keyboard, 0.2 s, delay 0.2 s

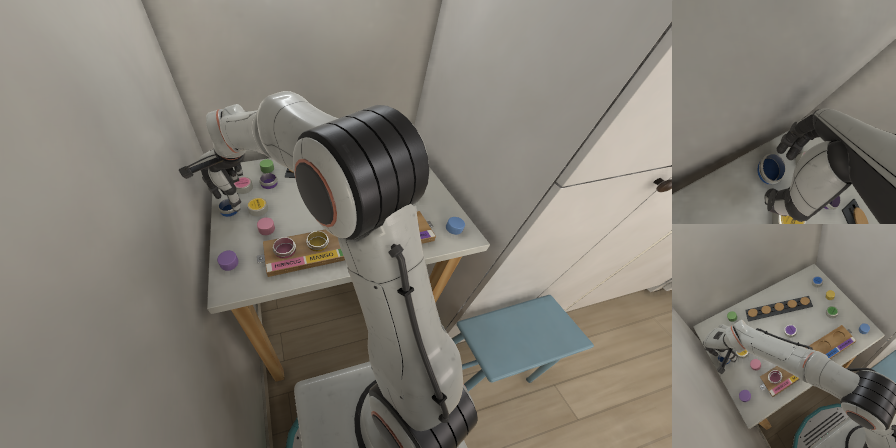R -312 562 603, 2 100 -2, -68 2 73, 63, tips 21 24 177, 34 109 178, 9 109 178, -14 57 94, -31 56 84. Camera 621, 0 75 67, 100 0 0

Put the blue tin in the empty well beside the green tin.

> a1
